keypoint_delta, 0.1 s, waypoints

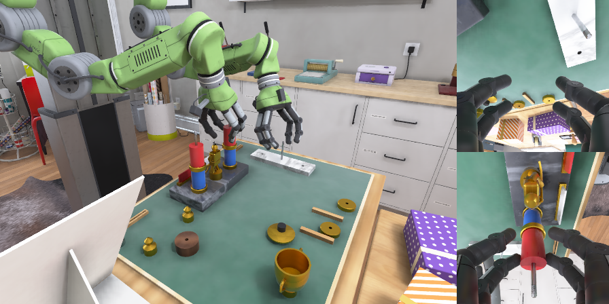R -10 271 666, 18 94 29, -83 -1 55, 38, tips 18 -28 147, 18 26 147, -18 22 146, -18 -22 146. L 143 303 671, 22 89 -41, 88 0 47, 53, tips 18 35 147, 18 -34 147, -18 -35 147, -18 34 146. Base. Camera 424, 0 45 90, 100 1 0

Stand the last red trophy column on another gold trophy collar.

R498500500511499496497500505t500496500i500505500m500490495r500510494 L506500494510495499504495490t500501500i500499500m500499500r500501500 B500500500
